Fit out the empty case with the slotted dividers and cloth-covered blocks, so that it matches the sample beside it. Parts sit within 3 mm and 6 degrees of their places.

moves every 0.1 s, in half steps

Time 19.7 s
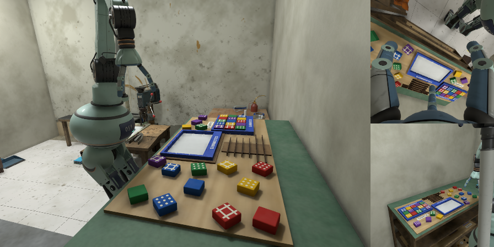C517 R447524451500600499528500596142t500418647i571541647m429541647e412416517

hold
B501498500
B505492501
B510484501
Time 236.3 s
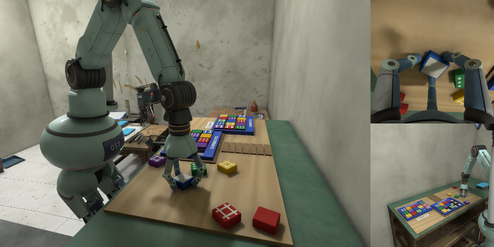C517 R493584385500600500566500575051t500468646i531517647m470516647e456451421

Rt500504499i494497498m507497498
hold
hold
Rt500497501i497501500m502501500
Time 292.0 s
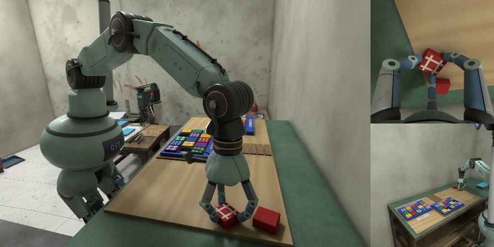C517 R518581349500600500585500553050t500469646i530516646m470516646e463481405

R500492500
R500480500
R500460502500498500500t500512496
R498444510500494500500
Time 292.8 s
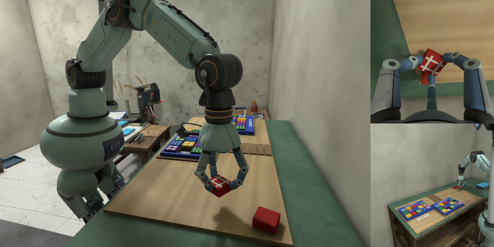C517 R515568362501600499578500563047t500471645i529515646m471515646e460462414

R472498606502476500500
R474500608502474502500
R474500606502476502500m520492492
R472500608502476500500
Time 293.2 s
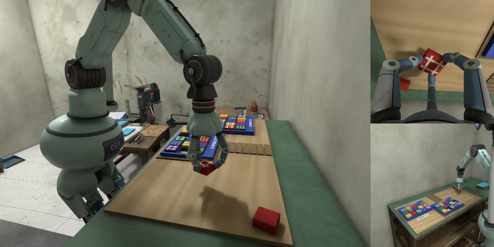C517 R509568385500600499565500576047t500471645i529515646m471515646e457448426

R472498606500476500500
R474498604500476502500
R474500606502476502500
R474500604502476500500
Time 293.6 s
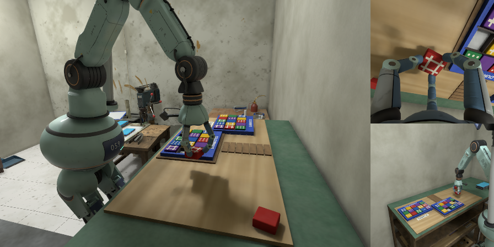C517 R503568408501600499550501587047t500471645i529515646m471515646e454439437

R474500604502476500500i479492492
R474502604500476500500
R476510594500478500500
R480520578502480502500
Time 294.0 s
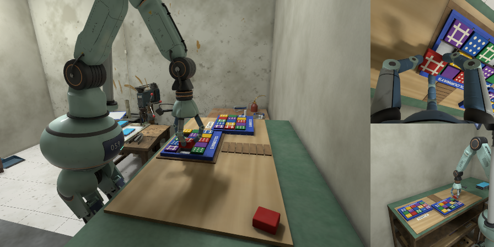C517 R497569430501600499533501594047t500471645i529516646m471515646e452434448

R488530548502488502500
R496534518502494500500
R500524502
R500510500
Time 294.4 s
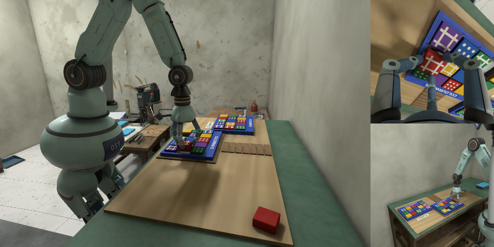C517 R495575437501600500527500596047t500471645i529516646m471515646e455436449

hold
hold
Rt500511496m521492492
R500500498
hold
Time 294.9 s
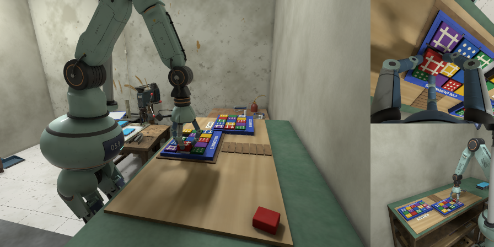C517 R495575437501600500527500596047t500471645i529516646m471515646e455436449

hold
hold
R500502500
R498506498500502500500
R498508496
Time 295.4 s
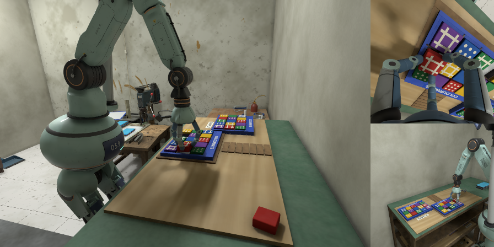C517 R495576436501600500528500596047t500471645i529516646m471515646e456437448

R500506496
R502506498
R500508500
hold
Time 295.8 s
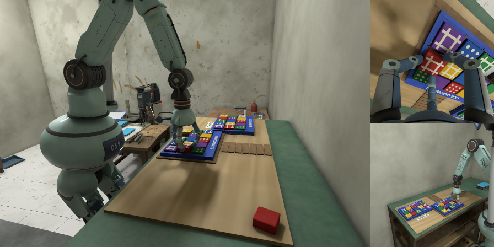C517 R495578436501600500528500596047t500471645i529516646m471515646e457438448

hold
Rt500508498i484494495m516494495
Rt500503499i494498499m506498499
Rt500499500i501501500m499500500
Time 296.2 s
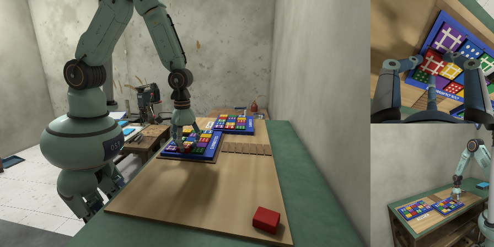C517 R495578436501600500528500596049t500470645i529516646m470516646e457438448

Rt500497500i503502500m498501500
Rt500495500i504502500m496502500
Rt500491500i506504500m495504500
Rt500493501i506505501m495505501
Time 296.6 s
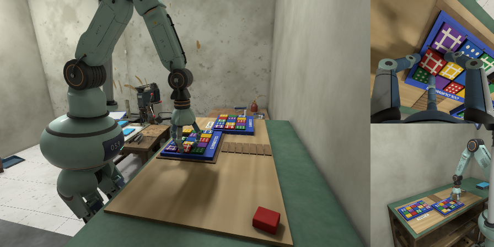C517 R495578436501600500528500596059t500463645i533518646m466518646e457438448

Rt500495501i506505501m495505501
Ri505504501m496505501
R500498502m496504501
R500490502
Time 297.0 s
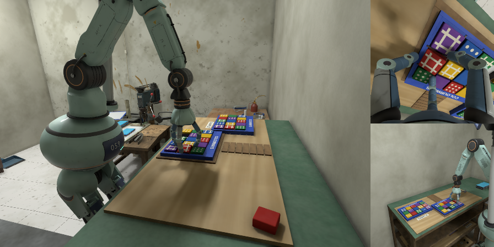C517 R495577436501600500528500596069t500460646i538522647m462523647e457437448

R500472500i500500501m500500501
R500456500i498498500m503498500
R500446500i497498500m503497500
R500450500
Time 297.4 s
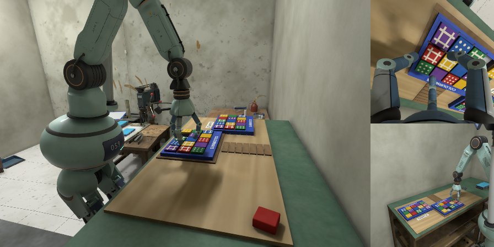C517 R495567436501600500528500596066t500460646i536521647m464521647e451432450

R500478500
R502508500
R502516500
R500508500
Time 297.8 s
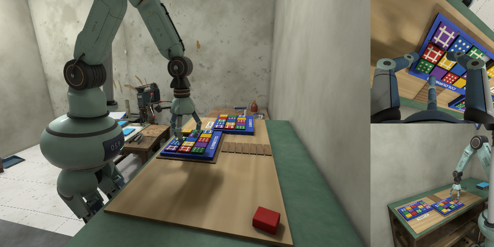C517 R495568436501600500528500596065t500460646i536521647m464521647e450432450

R498504500
hold
hold
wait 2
B500498500
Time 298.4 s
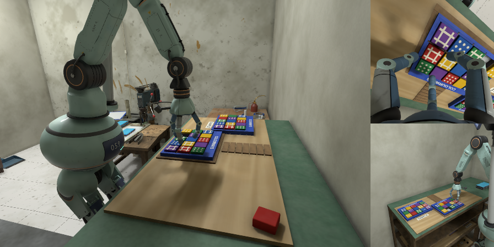C517 R495568436501600500528500596065t500460646i536521647m464521647e450432450

B500493500
R500500498 B500487500
B500480500
B500474500
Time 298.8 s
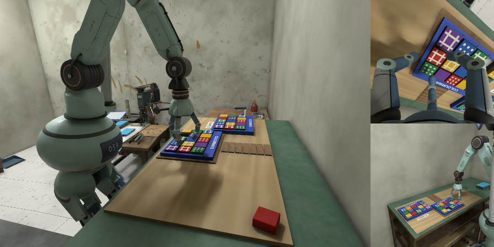C517 R493568432501600500528500596065t500460646i536521647m464521647e449432445

B501469500
B501467500
B501466500
B500468500
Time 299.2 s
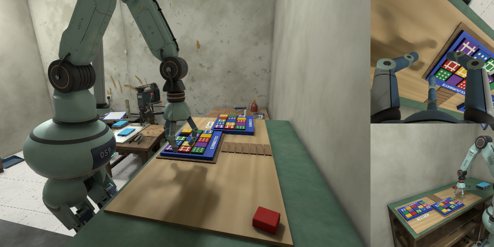C517 R490568419501600500528500596065t500460646i536521647m464521647e445432432

B500471500
B500475500
B500480500
B500487500
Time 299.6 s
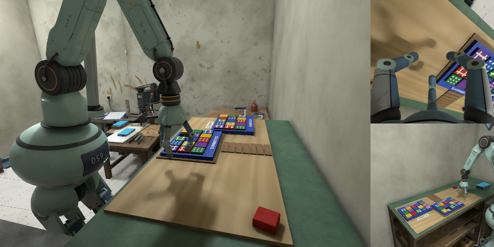C517 R487568407501600500528500596065t500460646i536521647m464521647e442432421

B500494500
hold
hold
hold
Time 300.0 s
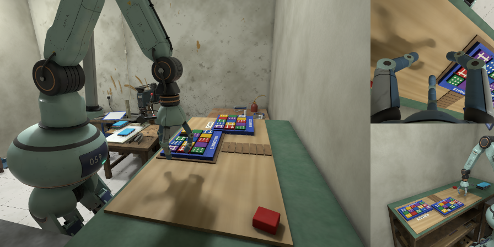C517 R486568406501600500528500596065t500460646i536521647m464521647e441432419

hold
R516500480500502500500
R534500460500506500500
R550500442500508500500
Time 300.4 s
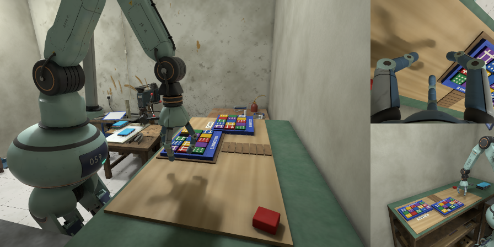C517 R490568402501600500530500595065t500460646i536521647m464521647e443434417

R560500428500510500500
R562500424500510500500
R564500422500510500500
R564500422498512500500
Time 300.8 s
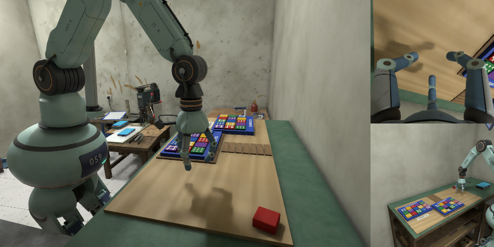C517 R503568385500600500537500593065t500460646i535521647m464521647e450442410

R564502422498512498500
R564502424500510498500
R564500422500510500500
R564500422498510500500
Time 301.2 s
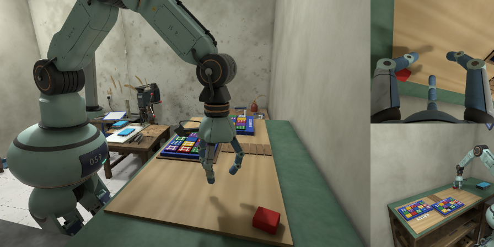C517 R518568368500600501545500590065t500460646i535521647m464521647e457453401

R564502422498510498500
R566502422500510498500
R566502422500512498500
R560514428498510498500
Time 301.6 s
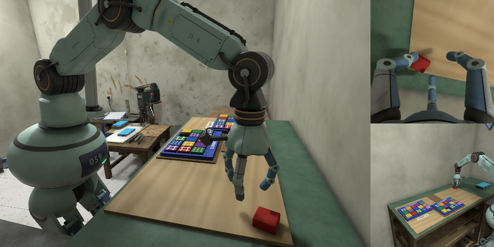C517 R532568352500600501552499586065t500460646i535521647m464521647e464471392

R550526440498508498500
R530532464498506498500
R514532484498504498500
R506520496
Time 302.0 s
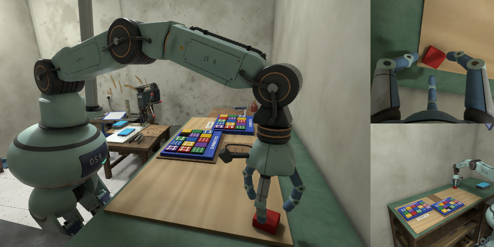C517 R539575343500600500556500583065t500460646i535521647m464521647e468489387

R502508500
R500502500500500500500
hold
hold
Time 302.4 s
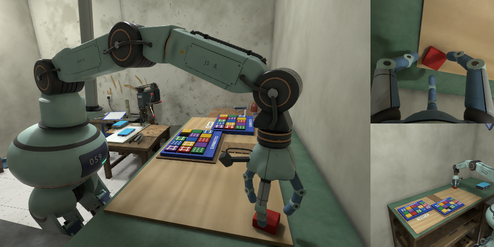C517 R539576343500600500556500583065t500460646i535521647m464521647e468490387

hold
hold
R502504504
R504512508
R502518506
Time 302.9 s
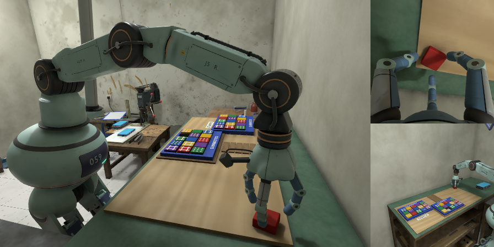C517 R539577344500600500556500583065t500460646i535521647m464521647e468491388

R500522502
R500520500
R500512500
R500506500
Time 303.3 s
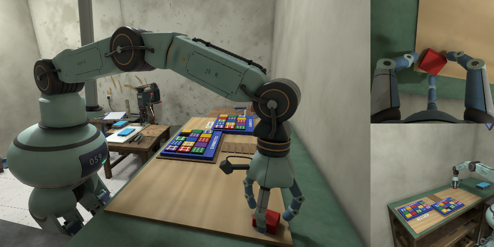C517 R539581344500600500556500583065t500460646i535521647m464521647e469493388

hold
hold
hold
Rt500511500i489494499m511494499
Ri489494499
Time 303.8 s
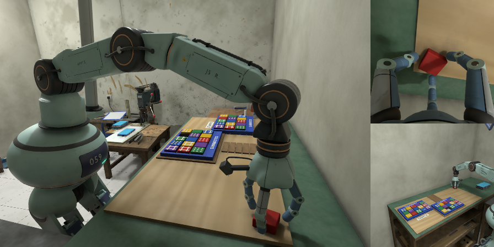C517 R539581344500600500556500583061t500462646i534519647m466519647e469493388

Rt500502500i498499499m502499499
Rt500501499i495497498m506497498
Rt500507497i486493495m514493495
Rt500515495i479489492m522488492
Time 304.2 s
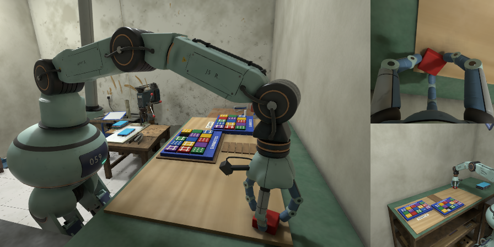C517 R539581344500600500556500583050t500468646i530516646m470516646e469493388

hold
Rt500512496m520490492
Rm520491492
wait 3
R500496500
R500488500
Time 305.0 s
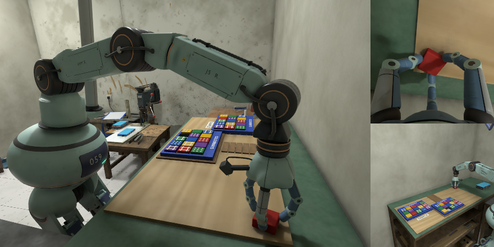C517 R539581344500600500556500583048t500469645i529515646m471515646e469493388

R500472502
R500450504
R494442522500498500500
R482454552500494500500
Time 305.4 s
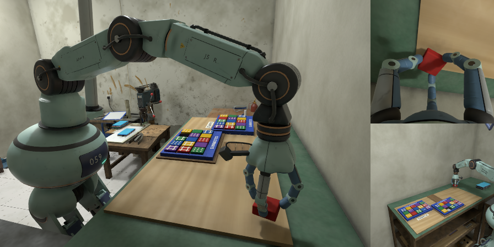C517 R539572346500600500555500583048t500469645i529515646m471515646e467485389

R472470580500494500500
R468488598500494500500
R466498604500494500500
R464500606500494502500
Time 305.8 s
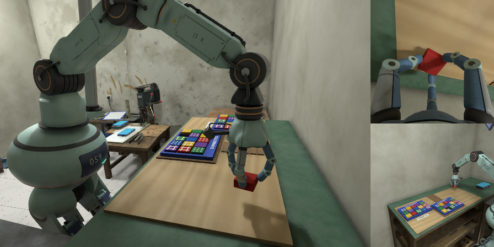C517 R532568366501600499551500586048t500469645i529515646m471515646e464463400

R464500606500492502500
R464500606500492502500
R466500604502494500500
R466500606502494500500i479492492m521492492
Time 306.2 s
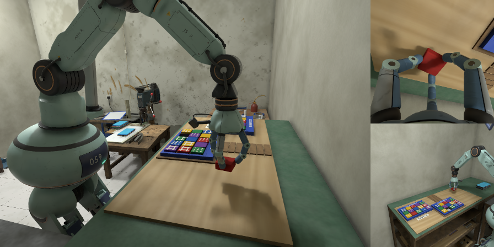C517 R524568389501600499547500588048t500469645i529515646m471515646e460451411

R466500604500494502500
R464500606500492502500
R464500604502492500500
R464500606502494500500
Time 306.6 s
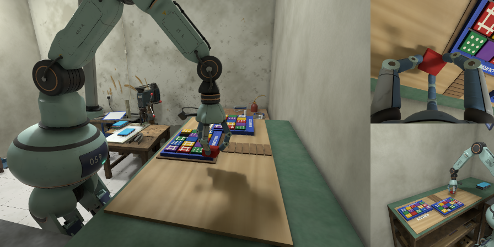C517 R516569412501600499542501591048t500470645i529515646m471516646e456444422

R466500606502494502500
R466500604500492502500
R466500604500492500500
R466500604502494500500
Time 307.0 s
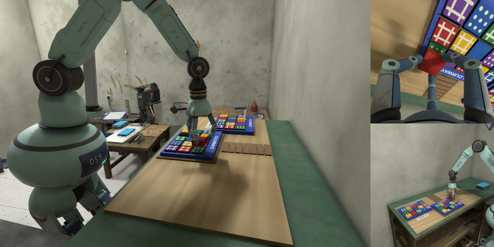C517 R509569432501600499538501593048t500470645i529515646m471516646e453439433

R464500606502494500500
R466500604500494500500
R466500604500492500500
R466500604502492502500
